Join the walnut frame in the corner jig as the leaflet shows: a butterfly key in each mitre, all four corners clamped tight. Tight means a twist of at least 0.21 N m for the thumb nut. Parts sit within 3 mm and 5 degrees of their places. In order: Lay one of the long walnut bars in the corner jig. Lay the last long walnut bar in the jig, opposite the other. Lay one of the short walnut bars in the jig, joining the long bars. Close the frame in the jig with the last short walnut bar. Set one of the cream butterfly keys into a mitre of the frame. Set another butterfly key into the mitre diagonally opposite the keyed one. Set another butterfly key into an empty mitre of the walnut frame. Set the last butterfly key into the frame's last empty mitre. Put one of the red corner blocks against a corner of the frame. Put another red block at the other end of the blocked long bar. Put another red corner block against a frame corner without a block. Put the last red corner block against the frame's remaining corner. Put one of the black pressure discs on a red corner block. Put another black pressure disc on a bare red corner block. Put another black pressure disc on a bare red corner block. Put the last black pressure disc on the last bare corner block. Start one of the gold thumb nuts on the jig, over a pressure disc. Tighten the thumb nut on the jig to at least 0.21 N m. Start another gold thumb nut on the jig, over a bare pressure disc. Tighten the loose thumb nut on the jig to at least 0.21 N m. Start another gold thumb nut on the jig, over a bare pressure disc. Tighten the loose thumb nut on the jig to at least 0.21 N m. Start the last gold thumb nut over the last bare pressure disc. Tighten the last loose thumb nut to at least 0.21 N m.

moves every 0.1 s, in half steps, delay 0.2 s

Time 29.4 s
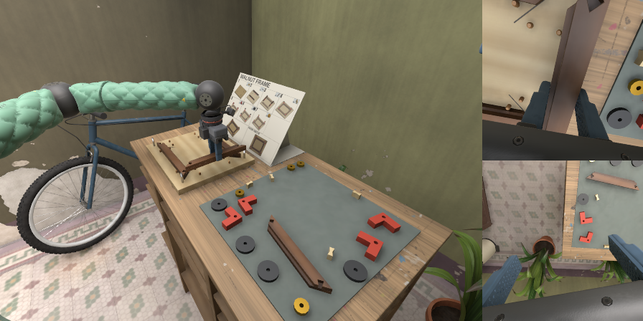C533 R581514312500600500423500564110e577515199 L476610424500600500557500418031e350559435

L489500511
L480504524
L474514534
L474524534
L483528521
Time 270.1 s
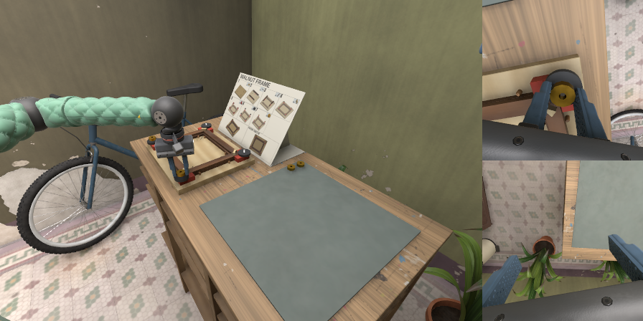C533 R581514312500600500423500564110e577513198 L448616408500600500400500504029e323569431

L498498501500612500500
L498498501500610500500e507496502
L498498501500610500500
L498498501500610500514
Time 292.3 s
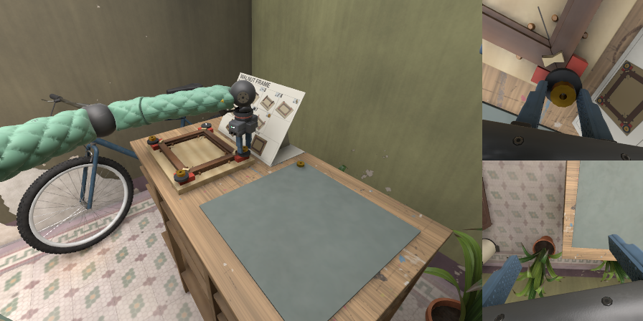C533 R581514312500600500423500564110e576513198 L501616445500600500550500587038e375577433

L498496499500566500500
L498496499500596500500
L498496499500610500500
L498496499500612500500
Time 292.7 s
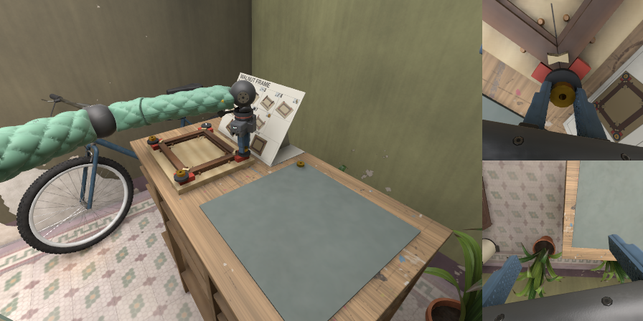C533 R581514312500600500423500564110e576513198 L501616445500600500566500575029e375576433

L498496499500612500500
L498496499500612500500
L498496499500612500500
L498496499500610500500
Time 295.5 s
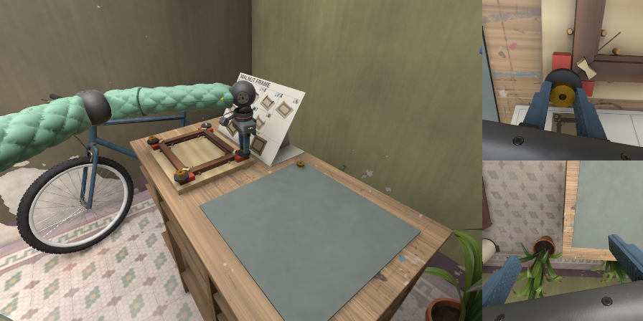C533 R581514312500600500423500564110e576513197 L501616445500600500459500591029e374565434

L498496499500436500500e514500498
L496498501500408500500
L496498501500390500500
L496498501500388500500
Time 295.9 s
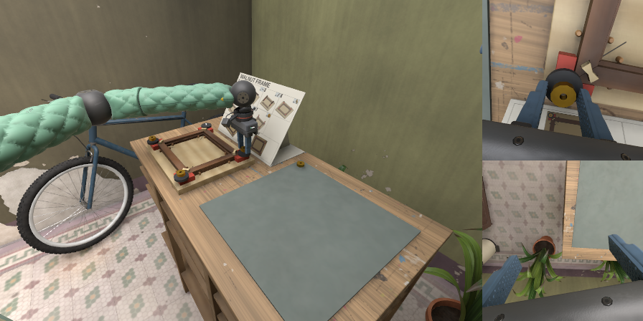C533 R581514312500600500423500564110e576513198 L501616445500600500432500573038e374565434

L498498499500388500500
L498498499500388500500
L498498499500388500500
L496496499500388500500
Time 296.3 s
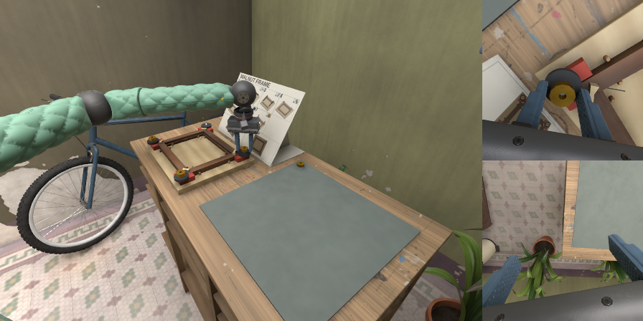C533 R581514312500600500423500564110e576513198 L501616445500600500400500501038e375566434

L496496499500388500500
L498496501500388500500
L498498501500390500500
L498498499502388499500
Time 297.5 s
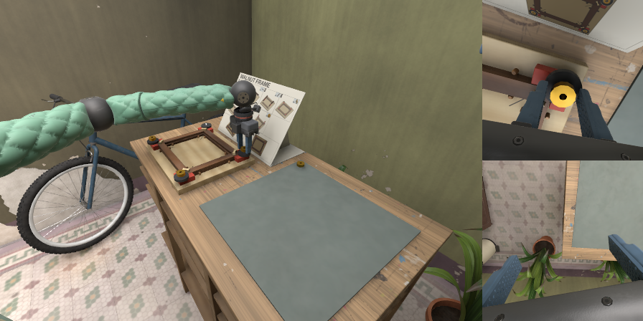C533 R581514312500600500423500564110e576513198 L501616445500600499577500436038e375571433

L498498499500390500500
L498496499500388500500
L498496499500388500500
L498498499500390500500
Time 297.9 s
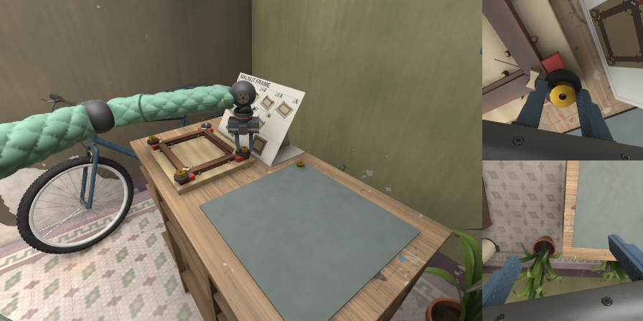C533 R581514312500600500423500564110e576513198 L501616445500600500599500512038e375574433

L496498501500390500500
L496496501500390500462
L498496501500424500500
L498498499500480500500
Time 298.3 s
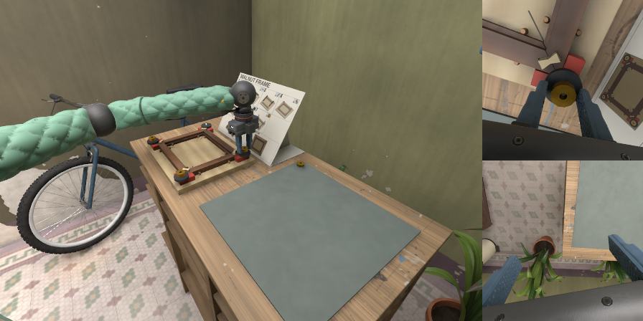C533 R581514312500600500423500564110e576513198 L501616445500600500560500580038e375577433

L498498499500540500500
L498498499500582500500
L498498499500604500500
L498498499500610500500
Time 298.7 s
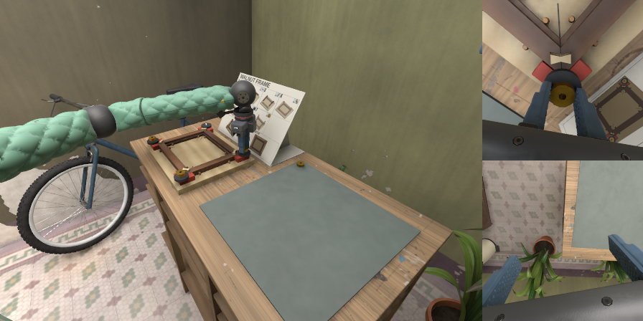C533 R581514312500600500423500564110e576513198 L501616445500600500558500581029e375576433

L498498499500612500500
L498498499500612500500e508488500
L498498499500612500500
L498498499500614500500
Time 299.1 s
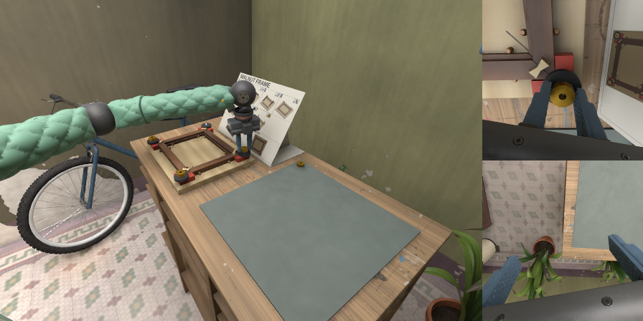C533 R581514312500600500423500564110e576513198 L501616445500600500599500516029e375573433

L498498499500612500500
L498498499500610500500
L496498499500610500500
L496498499500610500500
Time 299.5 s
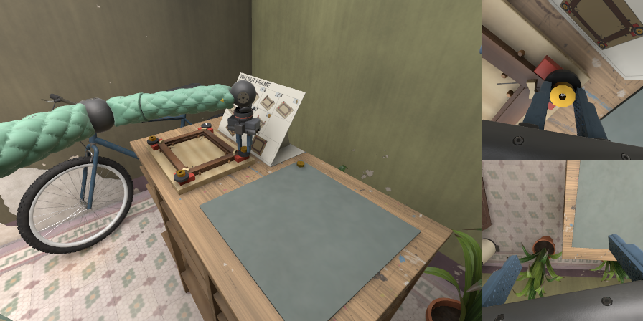C533 R581514312500600500423500564110e576513198 L501616445500600500578500438029e375571433

L496498499500612500500
L496498499500612500500
L496498499500610500500
L496498499500612500500
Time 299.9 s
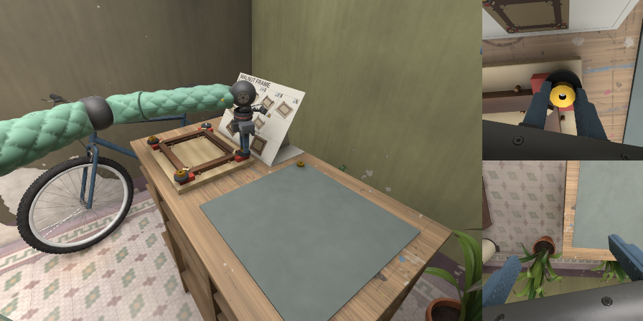C533 R581514312500600500423500564110e576513198 L501616445500600500509500400029e374569434

L496498499500610500500
L496498499500610500500
L496498499500612500500
L496498499500612500500
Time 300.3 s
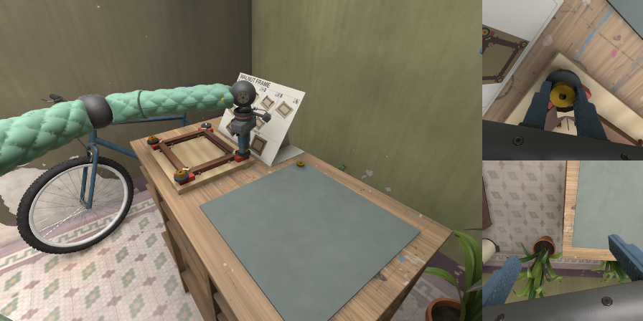C533 R581514312500600500423500564110e576513198 L501616445500600500433500426029e374568434

L496498501500614500500
L496498501500610500500
L496498501500610500500e512492499
L496498501500610500500
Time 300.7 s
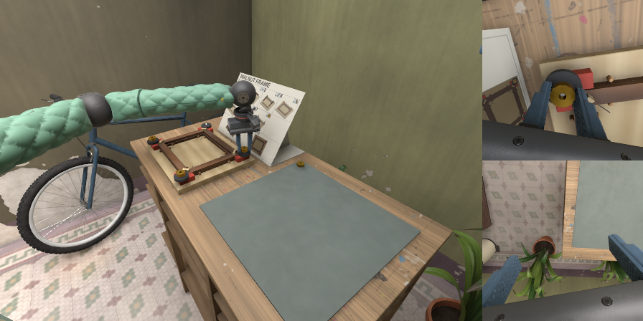C533 R581514312500600500423500564110e576513198 L501616445500600500400500498029e374567434

L498498501500610500500
L498498501500610500500
L498498501500594500515
L498498501500544500509
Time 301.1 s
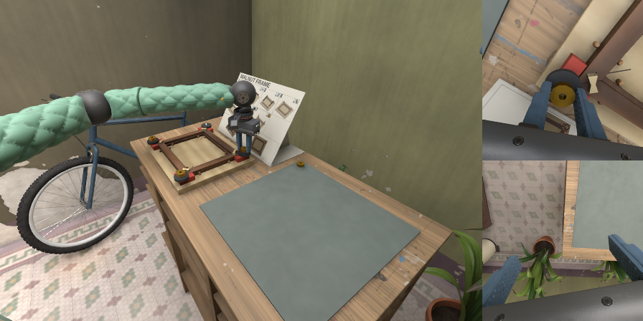C533 R581514312500600500423500564110e576513198 L501616445500600500429500571029e374565434

L498498501500484500500
L498498499500434500500
L498498499502402499500
L498496499502390499500
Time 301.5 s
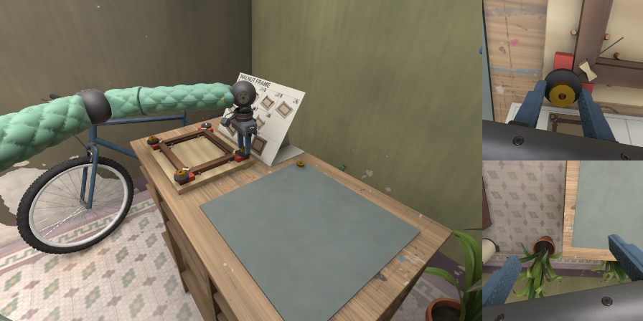C533 R581514312500600500423500564110e576513198 L501616445499600500443500582038e374565434

L496496499499388498500
L496498499499390498500
L496498499500390500500
L498496499500388500500e516504498
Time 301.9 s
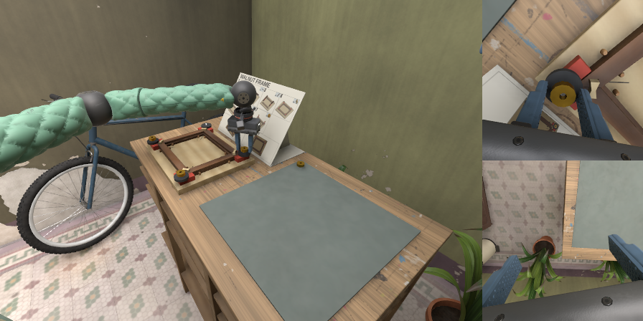C533 R581514312500600500423500564110e576513198 L501616445500600500401500517038e374567434

L498496501500390500500
L498496501500390500500
L498498499500388500500
L498498499500388500500
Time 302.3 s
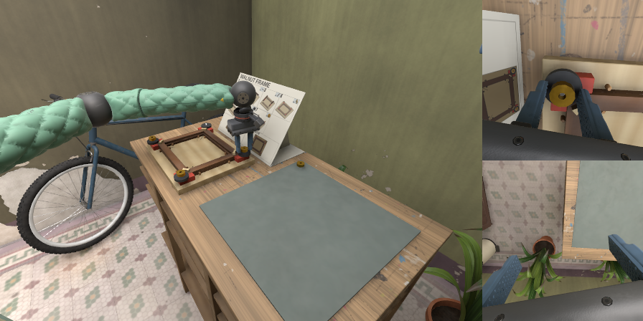C533 R581514312500600500423500564110e576513198 L501616445500600500420500440038e375567434

L498498499500388500500
L498498499500390500500
L498498501502390499500
L496496501502390499500
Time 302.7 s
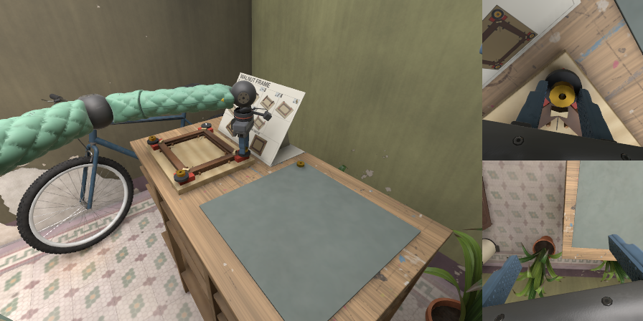C533 R581514312500600500423500564110e576513198 L501616445499600499490499401038e375569434

L496496499500390500500
L496498499500388500500
L498498499500390500500
L498498499500388500500
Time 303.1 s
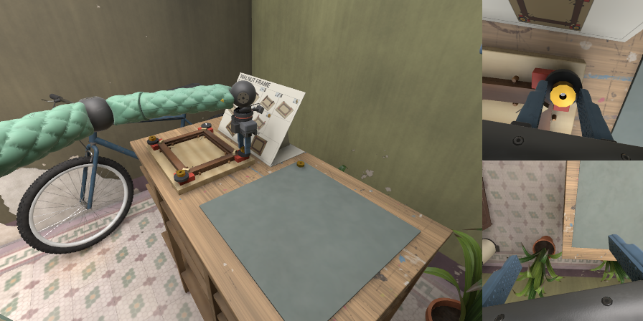C533 R581514312500600500423500564110e576513198 L501616445500600500565500424038e375571433

L498498501500390500500
L498496501500390500500e512508497
L498496499500390500500
L498496499500388500500
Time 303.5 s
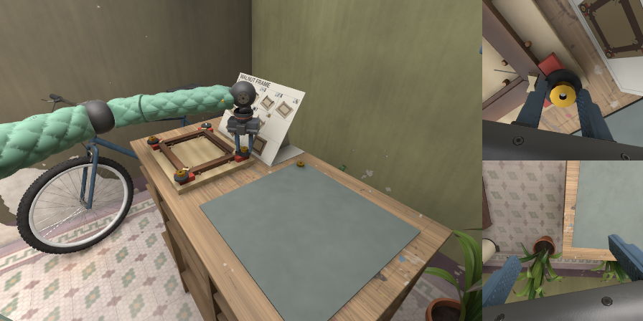C533 R581514312500600500423500564110e576513198 L501617445500600500600500496038e375573433

L498498499500388500500
L496498499500388500500
L496498499500394500500
L498496501500424500500
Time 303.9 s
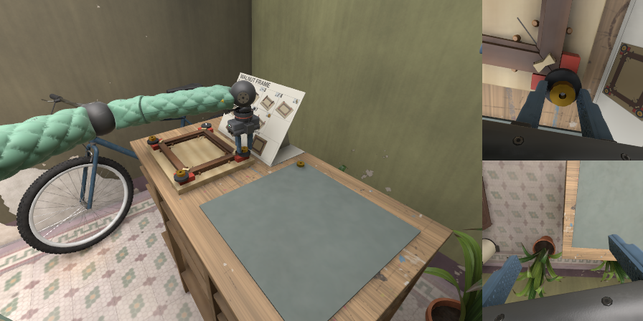C533 R581514312500600500423500564110e576513198 L501616445500600500572500569038e375576433

L498498501500470500500
hold
L498498499500500500500
hold
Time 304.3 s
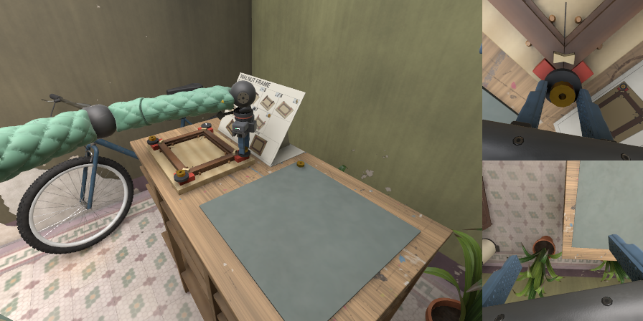C533 R581514312500600500423500564110e576513198 L501616445500600500535500594038e375577433

L498496499500502500462
L496496499500510500500
L498498499500524500500
L498498499500554500500
L498498499500588500500
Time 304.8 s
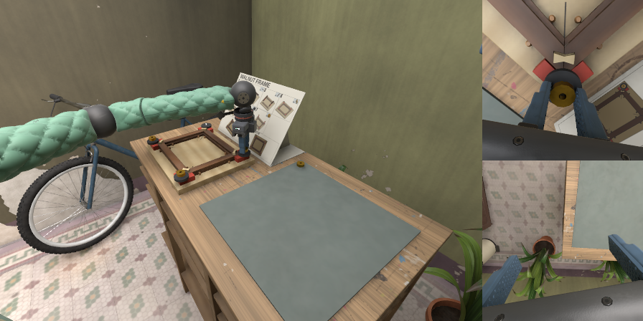C533 R581514312500600500423500564110e576513198 L501616445500600500540500592029e375577433

L498498499500608500500
L496498499500610500500
L496498499500612500500
L496498499500612500500
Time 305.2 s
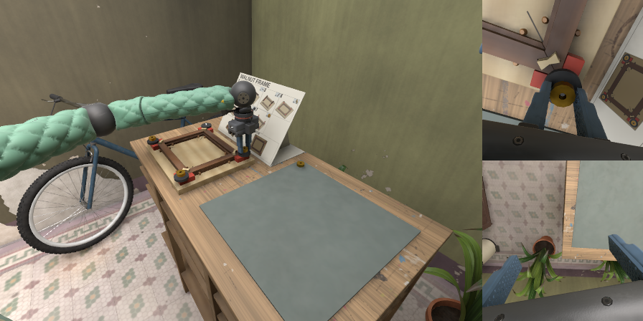C533 R581514312500600500423500564110e576513198 L501616445500600500587500550029e375574433

L498498499500612500500
L498498499500612500500
L498498499500612500500
L498498499500614500500
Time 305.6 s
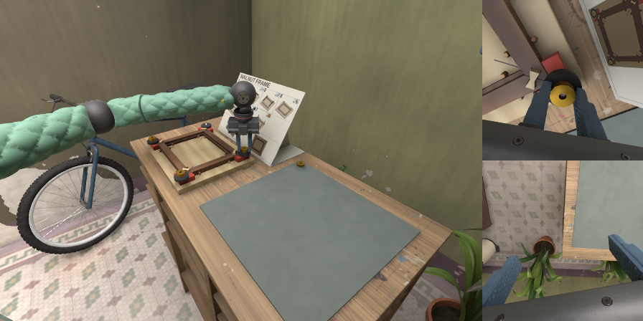C533 R581514312500600500423500564110e576513198 L501616445500600500596500471029e375572433

L498498499500612500500
L498498499500610500500
L498498499500610500500
L498498499500612500500
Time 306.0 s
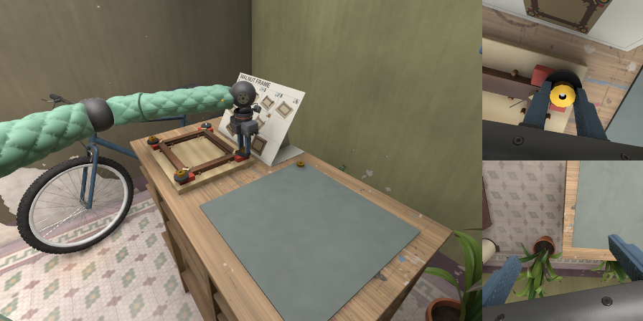C533 R581514312500600500423500564110e576513198 L501616445500600500544500410029e375571434

L498498499500612500500
L498498499500612500500e516490500
L498498499500614500500
L498498499500612500500
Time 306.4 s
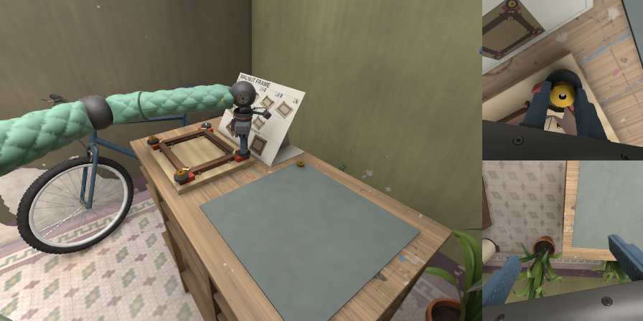C533 R581514312500600500423500564110e576513198 L501617445500600500465500406029e374568434

L498498499500612500500
L498498499500612500500
L498498499500610500500
L498498499500612500500
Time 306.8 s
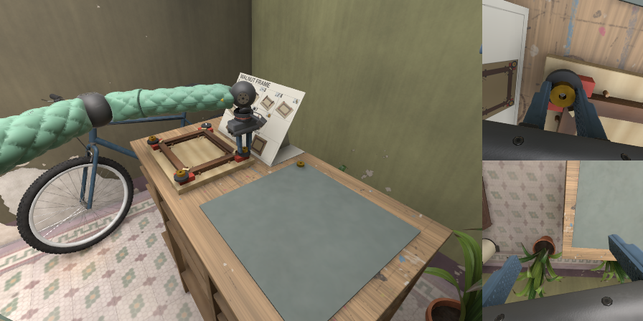C533 R581514312500600500423500564110e576513198 L501617445500600500408500462029e374567434

L498498499500612500500
L498498499500610500500
L498498499500612500500
L498498499500612500500
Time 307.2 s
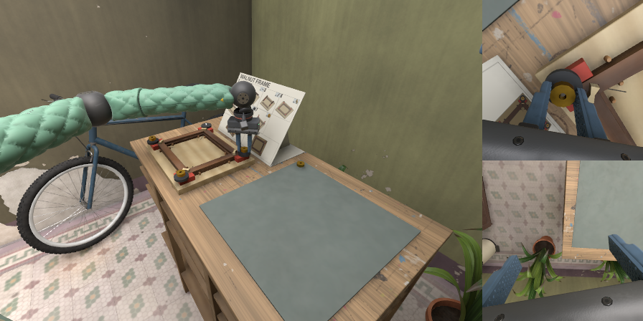C533 R581514312500600500423500564110e576513198 L501617445500600500409500541029e374566434

L498498499500586500515
L498498499500530500509
L498498499500472500500
L496496501500426500500
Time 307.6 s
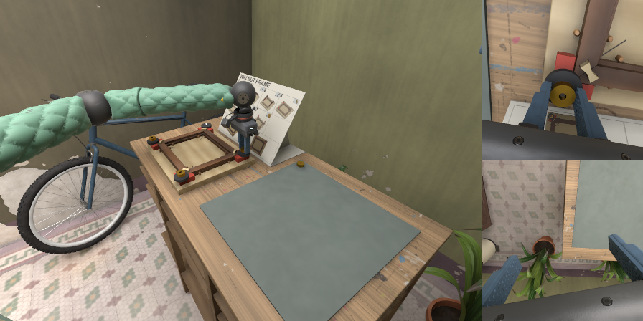C533 R581514312500600500423500564110e576513198 L501617445500600500455500589037e374565434

L496496501500398500500e516506498
L496498499500388500500
L498498499500390500500
L498498499500390500500
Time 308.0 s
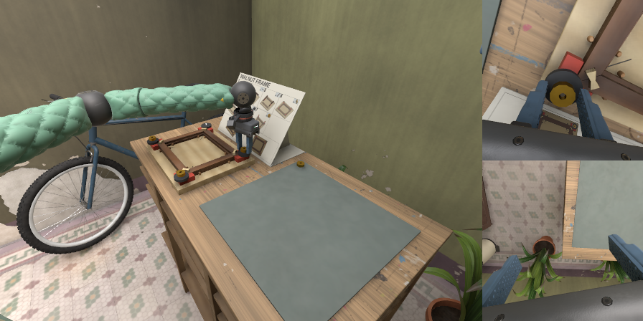C533 R581514312500600500423500564110e576513198 L501617445500600500414500551038e374566434

L498496501500388500500
L496496499500388500500
L496496499500388500500
L498498499500390500500
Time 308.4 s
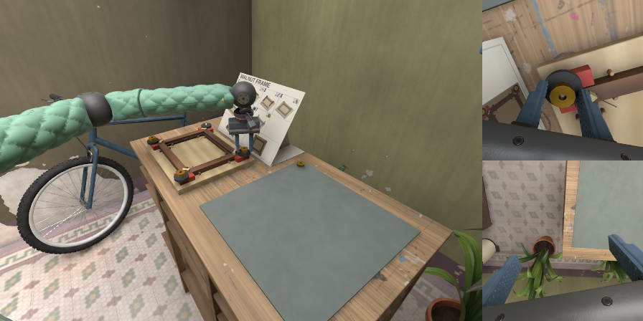C533 R581514312500600500423500564110e576513198 L501617445500600500404500472038e374567434

L498498501500390500500e516504498
L498498501502390499500
L498496501502388499500
L498498499500390500500
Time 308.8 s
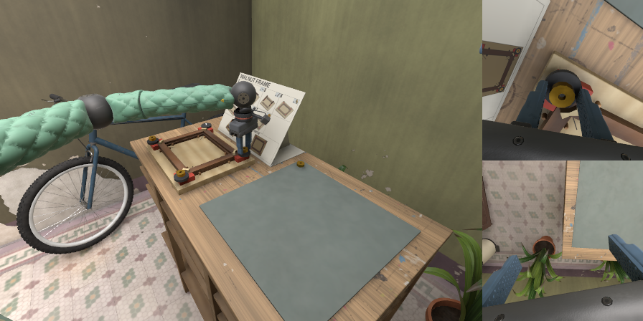C533 R581514312500600500423500564110e576513198 L501617445500600500455499411038e375568434

L496498499500390500500
L496498499500388500500
L498496499500390500500
L498496499500388500500
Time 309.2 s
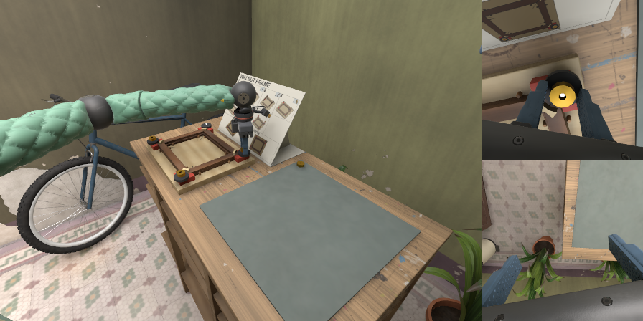C533 R581514312500600500423500564110e576513198 L501617445500600500534500406038e375570434

L498498499500388500500
L496498501500388500500
L498496501502390499500
L498496501502388499500
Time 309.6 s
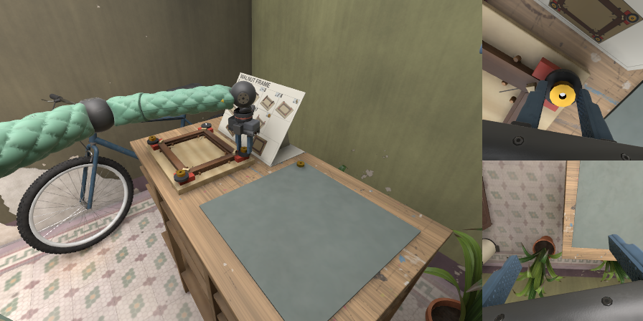C533 R581514312500600500423500564110e576513198 L501617445500600499591500459038e375572433

L498498499500388500500
L496498499500386500500
L496498499500390500500
L498498499500388500500
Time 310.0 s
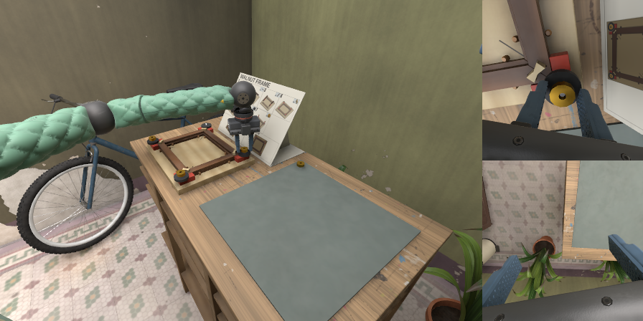C533 R581514312500600500423500564110e576513198 L501617445500600500592500539038e375575433

L498496501500398500462
L498496501500448500500
L498498499500506500500
L498498499500558500500
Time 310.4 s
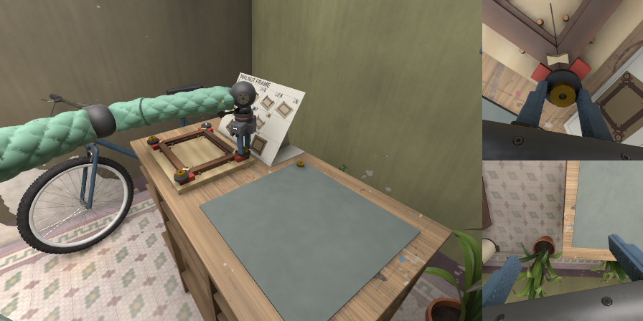C533 R581514312500600500423500564110e576513198 L501617445500600500541500591033e375577433

L498498499500592500500e513486501
L498498499500606500500
L498498499500610500500
L498498499500608500500
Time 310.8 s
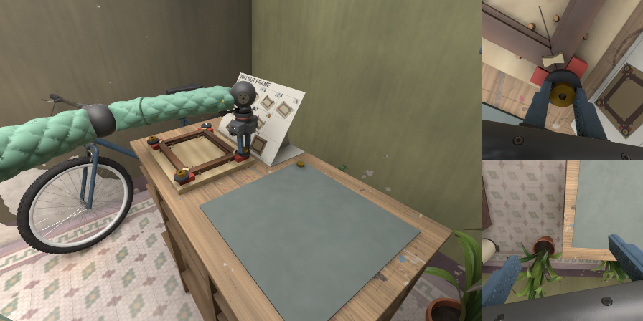C533 R581514312500600500423500564110e576513198 L501617445500600500578500563029e375574433

L498498499500610500500
L498498499499612498500
L498498499498612501500
L498498499500608500500
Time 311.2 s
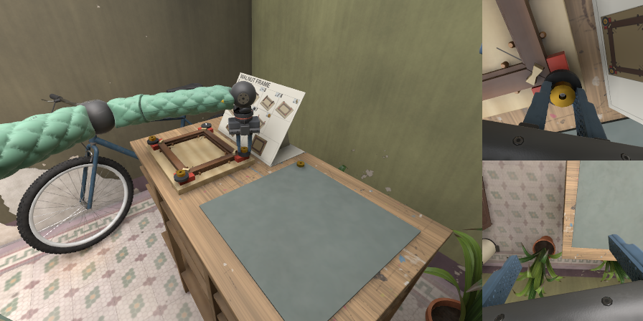C533 R581514312500600500423500564110e576513198 L501617445500600500599500488029e375572433

L498498499499610498500
L498498499499608498500
L498498499500608500500
L498498499500610500500
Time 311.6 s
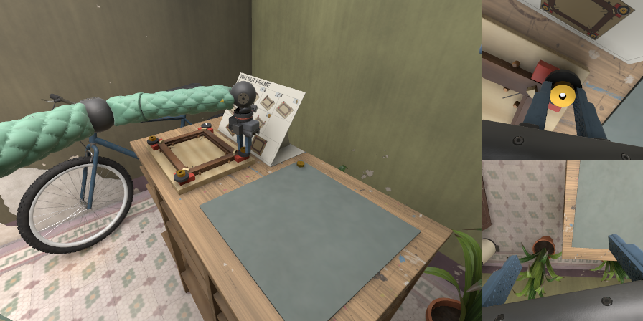C533 R581514312500600500423500564110e576513198 L501617445500600500561500421028e375571434

L498498499500608500500
L498498499500612500500
L498498499500610500500
L498498499498610501500
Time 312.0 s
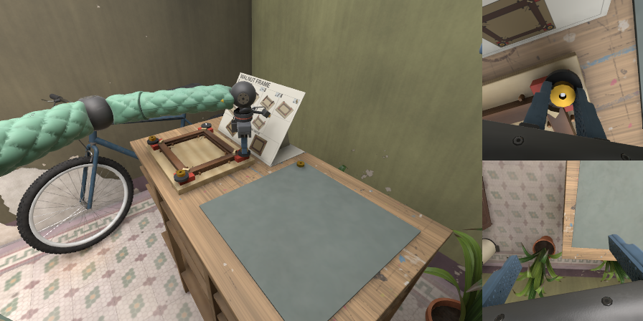C533 R581514312500600500423500564110e576513198 L501617445500600500485500401027e375569434

L498498499498608501500
L498498499498598501500
L498498499498586501500
L498498499498572501500e514494498
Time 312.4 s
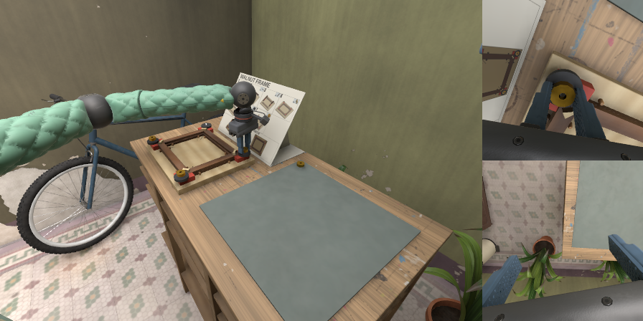C533 R581514312500600500423500564110e576513198 L501617445500600500419500441027e374568434

L498498499500560500500
L498498499500546500500
L498498499500536500500
L498498499500522500500
